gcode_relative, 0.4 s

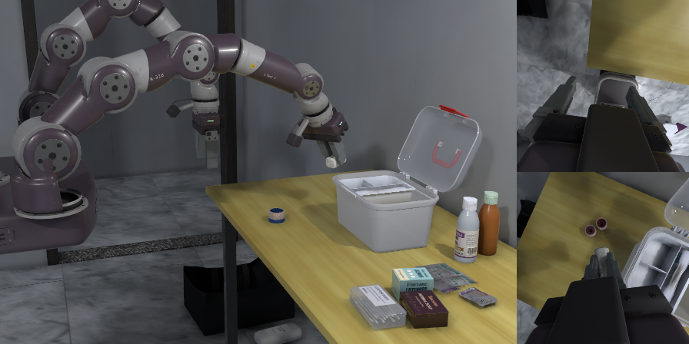R 697 -42 853, 47 26 -84, 56 -83 5, 17. L 451 207 808, 0 0 -100, 0 -100 0, 94. Camera 62 -1403 1255, 30 91 -28, 95 -31 -1

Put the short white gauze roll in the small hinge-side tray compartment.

T1 G91 G1 X26.2 Y-41.5 Z16.0 A2.0 B-1.6 C-16.2 S17.3
